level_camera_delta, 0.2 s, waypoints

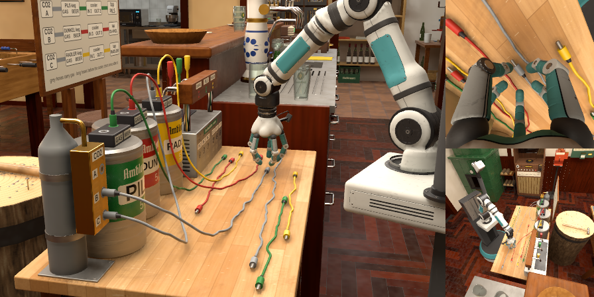R 147 494 1650, 3 99 11, -27 12 -96, 49, tips 0 -33 147, 31 -10 147, 19 26 147, -19 26 147, -31 -10 147. Base. Camera 547, 0 27 96, 100 0 0

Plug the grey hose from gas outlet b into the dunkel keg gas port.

R500500500500500500499t500500500i500500500m499499500r500500500l500500500 B500500500
